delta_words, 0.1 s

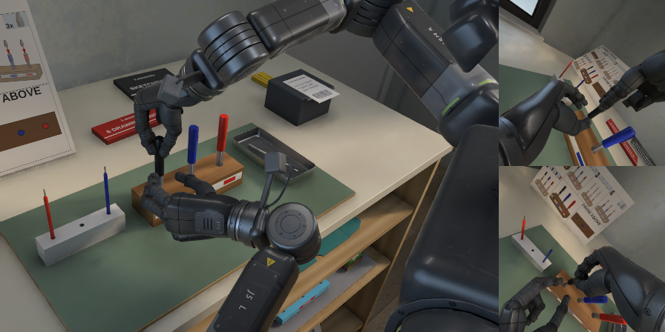R -91 436 608, -1 100 1, -85 -1 52, 4, tips 15 37 124, 23 53 125, 6 59 125, -10 43 56, -22 42 51. L -71 476 576, -48 21 86, 87 1 49, 25, tips 15 -26 125, 23 -67 126, 7 -67 126, -10 -40 66, -21 -39 60. Base. Camera 1376, 7 60 80, 99 -12 0

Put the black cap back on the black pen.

R down 4 away 1 tipaway 0 close 4t500516494i499495498m499490496r500500500l501499501 L right 6 away 5 tipaway 0 open 1t500501500i499500500r500500500l500500500 B500500500
